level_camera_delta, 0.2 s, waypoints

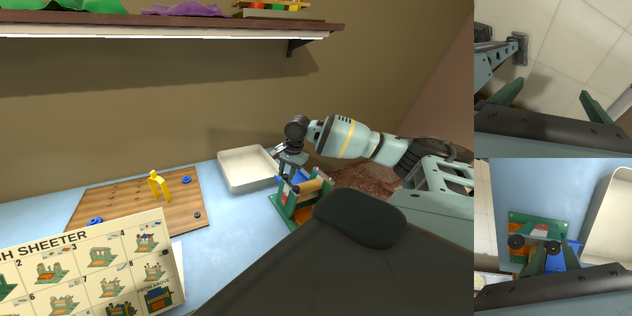R 196 432 472, 0 100 0, -69 0 73, 33. L -258 1029 -283, 1 100 0, -83 0 -55, 110. Base. Camera 1446, 0 59 81, 100 0 0

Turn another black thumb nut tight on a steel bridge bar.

R500500500500474500487 L500500500 B500500500
